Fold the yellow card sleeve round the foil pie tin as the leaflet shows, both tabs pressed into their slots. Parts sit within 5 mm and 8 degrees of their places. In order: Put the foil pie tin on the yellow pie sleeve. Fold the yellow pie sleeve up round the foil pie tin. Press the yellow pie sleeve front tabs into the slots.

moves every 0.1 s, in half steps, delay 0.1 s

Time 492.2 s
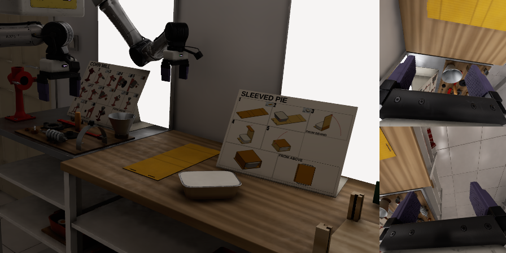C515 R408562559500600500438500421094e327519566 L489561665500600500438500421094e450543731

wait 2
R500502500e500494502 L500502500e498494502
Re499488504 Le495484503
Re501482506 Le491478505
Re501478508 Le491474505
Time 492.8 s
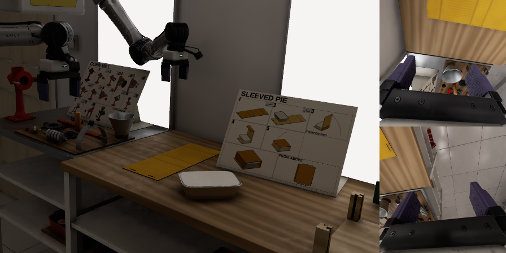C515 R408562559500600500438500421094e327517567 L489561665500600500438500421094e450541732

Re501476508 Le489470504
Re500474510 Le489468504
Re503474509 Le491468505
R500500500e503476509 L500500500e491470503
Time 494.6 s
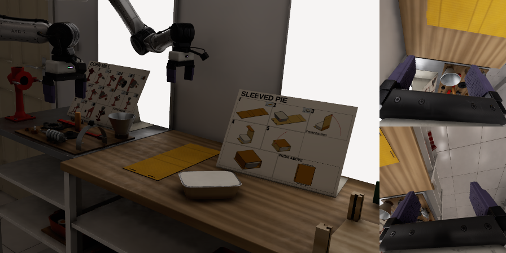C515 R415562553500600500438500421094e335508564 L496561659500600500438500421094e454530727

B554501499
B560500499
B564500499
B568501499
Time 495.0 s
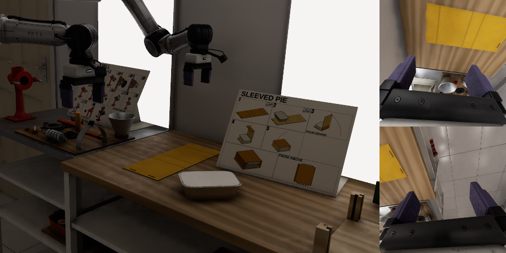C515 R432562540500600500438500422094e352508551 L513561645500600500438500422094e471530714

B571501499
B573501499
B574501499
B573501499
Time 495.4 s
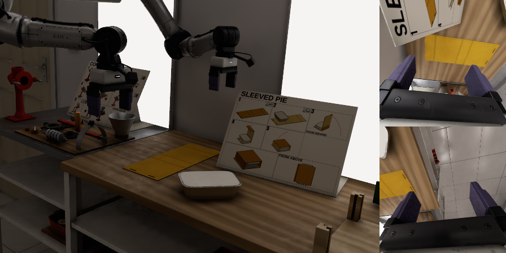C515 R455562522500600500438500422094e375508533 L536561627500600500438500422094e494530696

B572501499
B569501499
B566501499
B561501499
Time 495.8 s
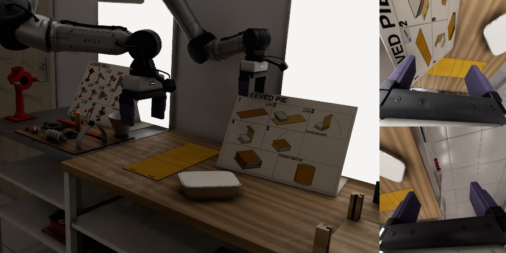C515 R479562503500600500438500422094e398508515 L560561608500600500438500422094e518530677

B556501499
B550501499
B543501499
B535500499
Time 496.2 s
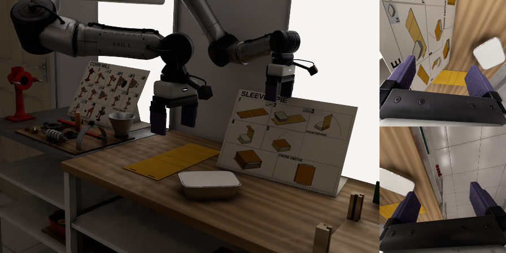C515 R497562488500600500437500422094e417508500 L579561593500600500437500422094e538530662

B527500500
B519501500
B510501500
hold
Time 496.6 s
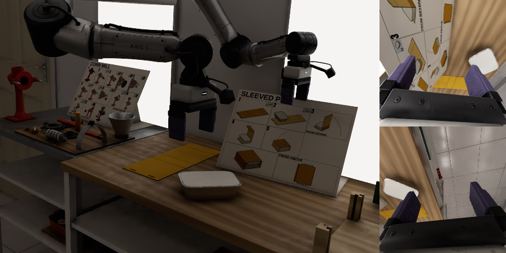C515 R506562481500600500437500422094e426508493 L588561585500600500437500422094e547530654

hold
hold
hold
hold
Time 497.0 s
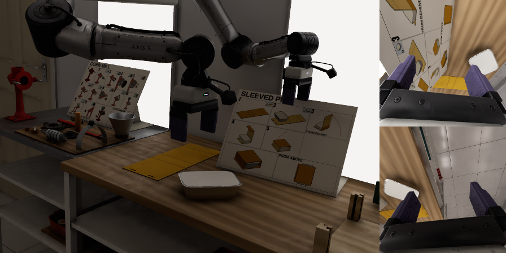C515 R507562480500600500437500422094e427508493 L589561585500600500437500422094e548530654

hold
R506514515502492498460 L478514498498492502460
R513530532506484499460 L454530495494484501460
R516546549508478499460 L428546492491478503460
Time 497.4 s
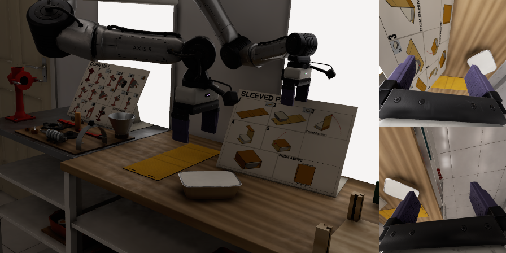C515 R508564482501600501440501420094e427508493 L587563584499600499440499420094e547530654

R521552556511472498500 L418554491489472502500
R523556560511470496460 L411558490489470502460
R522556562511470496460 L408558491489470502460
R524556563511470498460 L410558492489470502460
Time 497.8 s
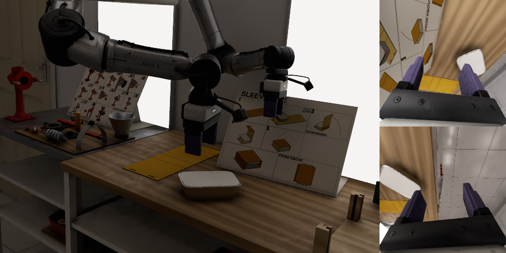C515 R512573492501600508455507411071e431513497 L572572583499600492455493411067e532538657

R524556563511470498460 L411558490488470502460
R525556561511470498460 L412556490487470504460
R523556560512470498460 L411556490487470504460
R525556561513470496465 L410558492489470502500
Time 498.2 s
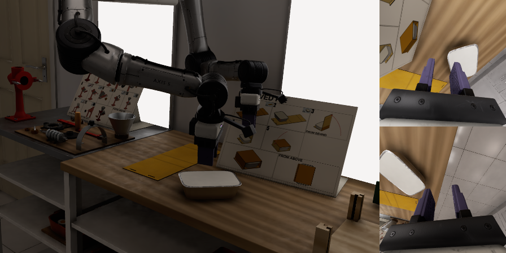C515 R518587507500599517478516404030e438519504 L551586581499598483478483404027e514544660

R522556562511470496500 L410558492489470502500
R520556562511468498500 L410558492489470502500
R523554560511470498500 L414556490489470502500
R522548554509474497500 L421550489489472502500
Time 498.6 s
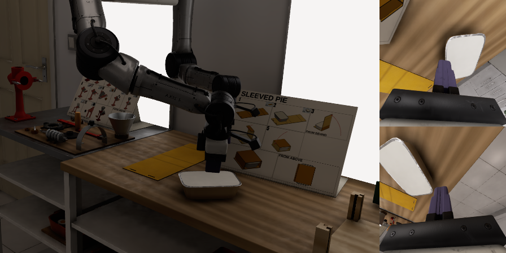C515 R522599520497597525501525403000e447523512 L532598579502597476500476403000e494546661

R519542546509476497500 L430544493489476502500
R515532535507482497500 L446534495492482501500
R510522524505488497500 L464522496496488501500
R504512513502494498500 L482510497498494502500
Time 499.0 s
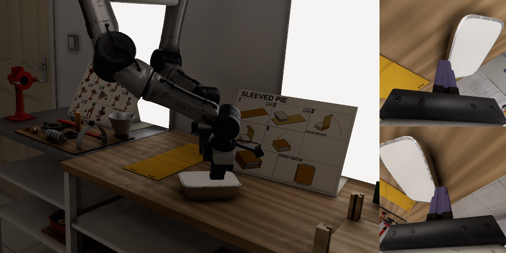C515 R526606528495595530515530406000e455525520 L520606577505595470515470406000e480545661

hold
hold
hold
R501522504 L505524497
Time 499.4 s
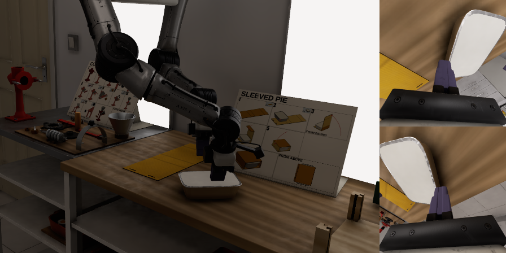C515 R526608530495595531518531407000e456526521 L517608577506595470517469407000e478544661

R504544511 L507546493
R503554517 L508554491
R499550516 L504548487
R495540517 L503538482
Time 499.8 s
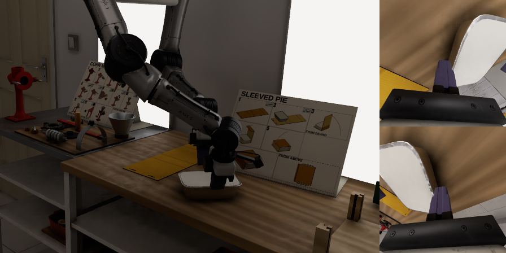C515 R527616532495595531517531407000e461527527 L519616575505595470517469406000e480545658

R495526519 L503524480
R497512518 L503512480
R497506516 L501504480
R497502516 L502502486
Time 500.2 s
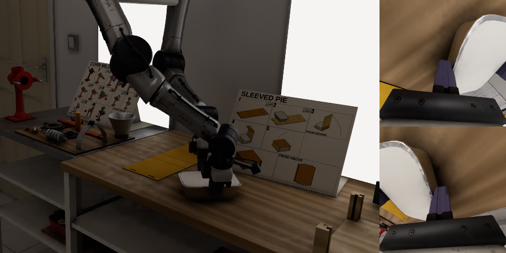C515 R526621536495595530517531407000e464528532 L519621571505595470517469407000e483545653

R498500514 L504500490
R498494510 L504494490
R499488508 L503488492e506500503
R499478506500502500500 L503476492498502500500
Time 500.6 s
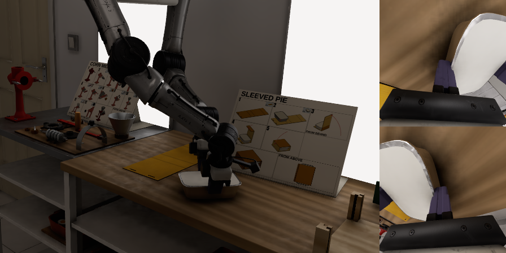C515 R525621537495595530517530406000e463529532 L519621570505595470517470406000e483545651

R499470504500504500500 L507466495498504500500
R499468504502508500500e476498474 L511464496498508500500
R499472504502514500500 L517468497498514500500
R499482504502524500500 L527478496498524500500
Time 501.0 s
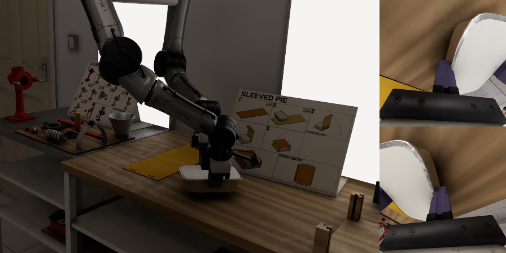C515 R525615538496595530513530406000e458529527 L520615570504595470513470406000e484545653

R497492506502530500500 L535490498498532500500
R497498508502534500500 L537496496498534500500
R499498506502534500500 L539496494498534500500
R499498508502534500500 L538496492498534500500
